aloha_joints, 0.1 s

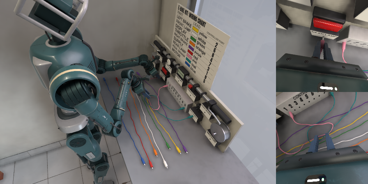R joints 18 2 -47 109 -17 -103 56, 436 -41 98, 55 -16 -82, -26 -97 1, 24. L joints 28 8 -26 83 4 -74 25, 599 142 60, 57 1 -82, -1 -100 -1, 11. Torso joints 507. Base. Camera 89 -765 908, 26 67 -70, 93 -36 0
[0.493, 0.137, -0.458, 1.450, 0.065, -1.286, 0.438, 0.10, 0.311, 0.035, -0.829, 1.904, -0.293, -1.800, 0.984, 0.22, 0.507, 0.000, 0.000, 0.000]

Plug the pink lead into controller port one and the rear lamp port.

[0.508, 0.132, -0.457, 1.426, 0.069, -1.276, 0.434, 0.00, 0.311, 0.035, -0.829, 1.903, -0.293, -1.800, 0.984, 0.22, 0.507, 0.000, 0.000, 0.000]
